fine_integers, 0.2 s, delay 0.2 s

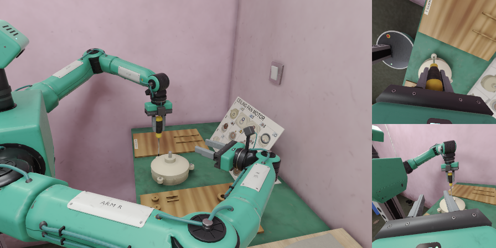R 590 -162 262, -42 91 -3, 91 42 0, 50. L 562 169 192, -1 1 -100, 100 -5 -1, 29. Base. Camera 207 -744 651, 43 80 -41, 88 -47 2
59037,-16239,26245,-8968,-14161,-8742,5035,56223,16902,19243,-22666,-21546,99,2882,0,0,0

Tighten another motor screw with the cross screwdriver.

59063,-16243,26250,-8975,-14162,-8746,5036,56235,16732,19055,-29926,-9404,221,1893,2,-5,-3
